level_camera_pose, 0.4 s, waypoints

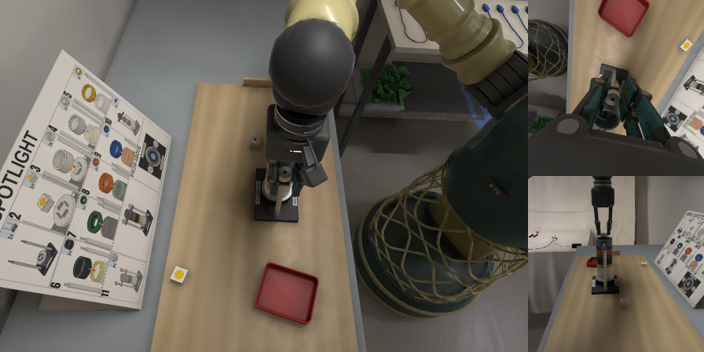R 58 441 264, 0 100 0, -100 0 4, 24. Camera 655, 4 85 52, 100 -5 0
R515610316500600500400500504024

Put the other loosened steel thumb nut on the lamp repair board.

R519610318500600500433500425018
